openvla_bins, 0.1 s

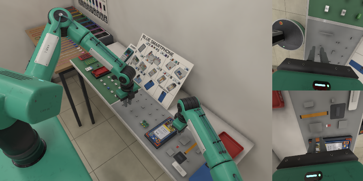R 221 202 904, 3 67 74, -76 50 -42, 14. L -48 72 1012, -2 70 71, 79 -43 44, 17. Base. Camera 839, 1 -70 -71

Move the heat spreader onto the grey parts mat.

132 134 122 128 129 128 29 128 128 128 128 128 128 41 128 128 128
